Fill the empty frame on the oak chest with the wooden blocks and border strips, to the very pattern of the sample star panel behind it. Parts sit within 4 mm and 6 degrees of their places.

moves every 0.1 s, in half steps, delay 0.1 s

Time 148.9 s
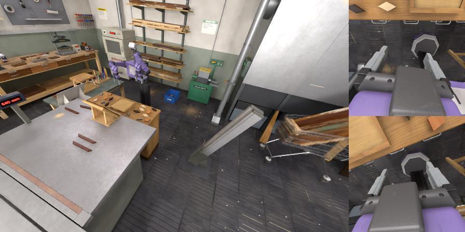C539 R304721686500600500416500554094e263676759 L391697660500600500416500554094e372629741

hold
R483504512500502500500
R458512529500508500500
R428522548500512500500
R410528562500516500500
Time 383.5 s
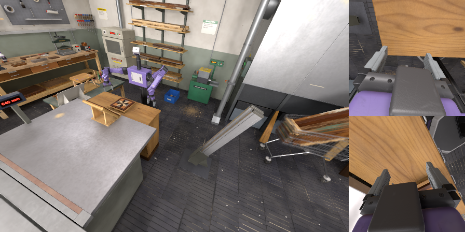C539 R273746668500600500577500563094e246698747 L440748605500600500414500552094e474645666

L549494500e460466511
L560490500500502500500e460466513
L565488502e464470514
L562488501500502500500e473478510
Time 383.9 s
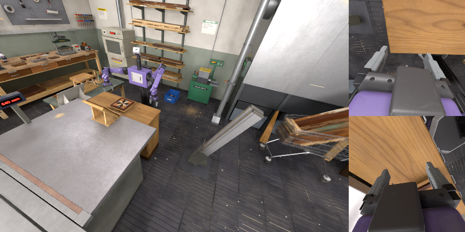C539 R274746668500600500577500563094e246698747 L449747605500600500415500552094e467639668

L547492501e484486506
L527496500500502500500
hold
L502500500
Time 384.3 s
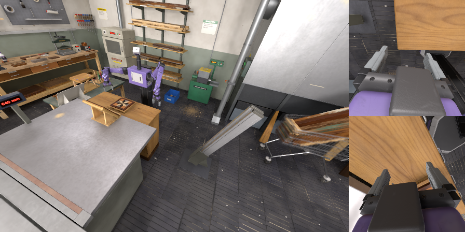C539 R274746668500600500577500563094e246698747 L458746605499600500415499553094e464636669

hold
hold
hold
hold
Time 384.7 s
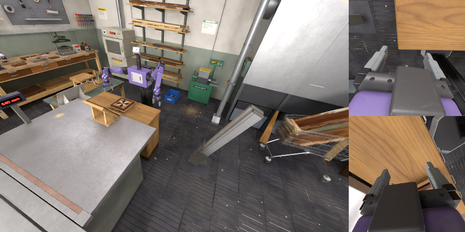C539 R274746668500600500577500563094e246698747 L458746605500600500416500553094e464636669

hold
hold
hold
hold
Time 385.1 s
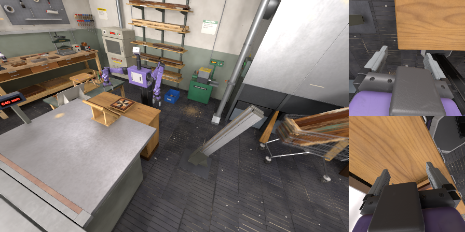C539 R273746668500600500577500563094e246698747 L458746605500600500416500553094e464636669

hold
hold
hold
hold
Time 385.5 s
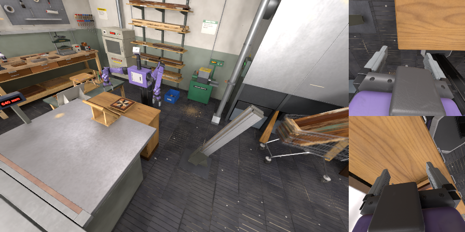C539 R274746668500600500577500563094e246698747 L458746605500600500416500553094e464636669

done
